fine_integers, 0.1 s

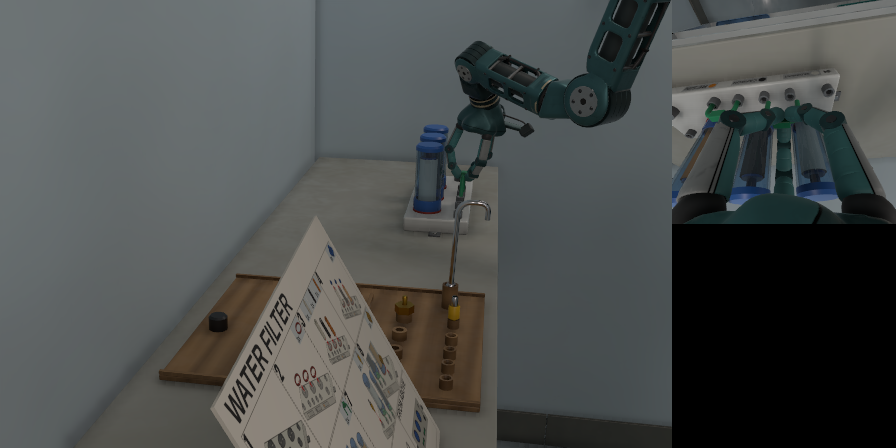R 431 -190 103, 19 5 -98, 38 92 12, 7, tips 0 -8 149, 8 5 150, -15 9 152. Base. Camera -17 1489 554, 38 -87 -31, -91 -41 1
43060,-18982,10328,5908,28985,1302,705,0,-839,14880,838,484,14979,-1507,870,15184,0,0,0

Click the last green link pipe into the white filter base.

43922,-19786,9769,5261,29249,1017,1209,-250,-342,14577,-1862,234,13329,2194,-880,12034,-4,-1,3
